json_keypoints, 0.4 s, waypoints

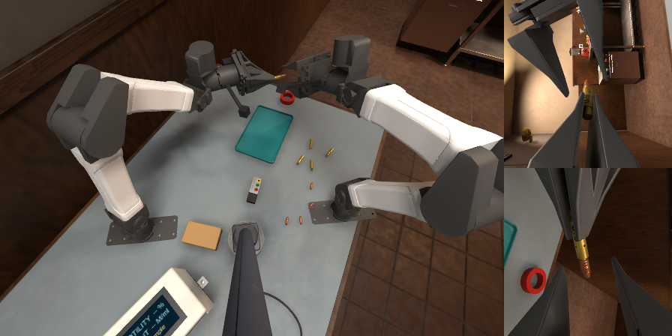R 402 -151 227, 83 37 -41, 39 12 91, 44. L 395 -109 222, 29 -96 -4, 19 9 -98, 8. Camera -96 -6 626, 47 -5 -88, -10 -99 0
{"right": {"points": [301.5, -195.6, 275.1, 389.3, -154.7, 197.4, 414.1, -147.0, 255.6]}, "left": {"points": [360.2, 6.2, 226.2, 397.2, -107.4, 208.0, 391.9, -110.0, 235.8]}}

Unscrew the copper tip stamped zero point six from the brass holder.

{"right": {"points": [314.8, -192.6, 297.9, 383.9, -157.8, 200.9, 420.3, -146.2, 251.8]}, "left": {"points": [358.7, 3.5, 232.5, 403.3, -108.0, 224.0, 386.6, -113.6, 233.5]}}
